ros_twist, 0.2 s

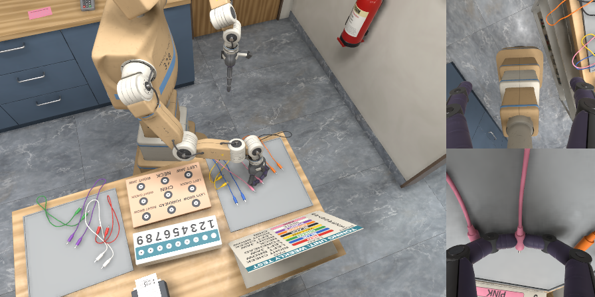R 500 -402 5, 23 -23 -94, 73 69 1, 6, tips 0 -12 129, 0 10 130. L 347 -19 266, 0 0 -100, 0 -100 0, 126, tips 0 75 146, 0 -74 147. Base. Camera 293 -951 1310, 3 48 -88, 100 1 3

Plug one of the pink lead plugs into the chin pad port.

right_twist: {linear: {x: 0.000, y: 0.005, z: 0.126}, angular: {x: 0.04, y: -0.17, z: -0.22}}
right_gripper: {position: 0.000}
right_thumb: {thumb_x: 0.000, thumb_y: -0.004, thumb_z: 0.005}
right_index: {index_x: 0.000, index_y: 0.005, index_z: 0.005}
left_twist: {linear: {x: 0.002, y: -0.001, z: -0.001}, angular: {x: 0.00, y: 0.00, z: 0.00}}
left_gripper: {position: 0.126}
left_thumb: {thumb_x: 0.000, thumb_y: 0.000, thumb_z: 0.000}
left_index: {index_x: 0.000, index_y: 0.000, index_z: 0.000}
cmd_vel: {linear: {x: 0.000, y: 0.000}, angular: {z: 0.00}}
